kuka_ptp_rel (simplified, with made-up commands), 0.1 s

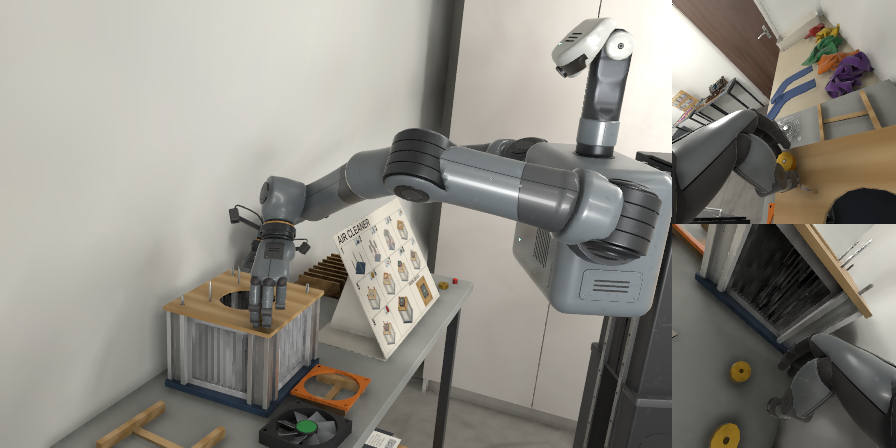R joints 65 56 -83 62 123 -43 -67, 671 -308 47, 8 -11 -99, 42 90 -7, 43, tips 17 17 124, 26 77 125, 6 77 124, -13 40 67. L joints 104 18 -107 71 101 -97 157, 608 28 198, 1 -1 -100, 0 -100 1, 34, tips 17 -22 124, 26 -72 124, 6 -72 125, -13 -40 66. Torso joints 747. Base. Camera 502 1084 697, -1 -96 -29, -100 0 6

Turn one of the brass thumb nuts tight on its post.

R: PTP_REL {A1 0.04, A2 0.26, A3 -0.11, A4 0.46, A5 -0.06, A6 0.18, A7 0.20}
R: GRIP(43.7)
L: PTP_REL {A1 -0.34, A2 -0.45, A3 0.43, A4 -1.42, A5 0.92, A6 -0.96, A7 1.60}
